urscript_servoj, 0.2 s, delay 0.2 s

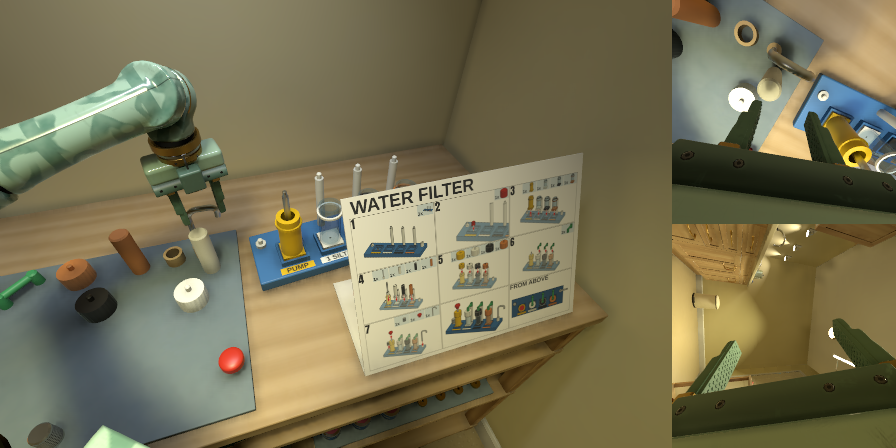R joints 5 21 -120 34 -64 108 -150, -191 -203 744, -79 54 29, 0 -47 88, 110. L joints 64 65 -55 102 120 -122 -54, 450 389 1031, 2 2 -100, 77 -63 0, 52. Torso joints 385. Base. Camera 126 27 1424, 67 23 -71, 33 -94 0
servoj([0.0938, 0.3750, -2.0903, 0.5914, -1.1149, 1.8901, -2.6097]) # right
rq_move(0) # right
servoj([1.1181, 1.1337, -0.9631, 1.7883, 2.0880, -2.1368, -0.9503]) # left
rq_move(134) # left
set_torso([0.385])
set_base([0.000, 0.000, 0.0000])

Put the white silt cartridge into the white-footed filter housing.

servoj([0.0935, 0.3741, -2.0908, 0.5893, -1.1153, 1.8921, -2.6116]) # right
servoj([1.0265, 1.1793, -0.9185, 1.7747, 2.0401, -2.0645, -1.1846]) # left
set_base([0.000, 0.000, -0.0003])
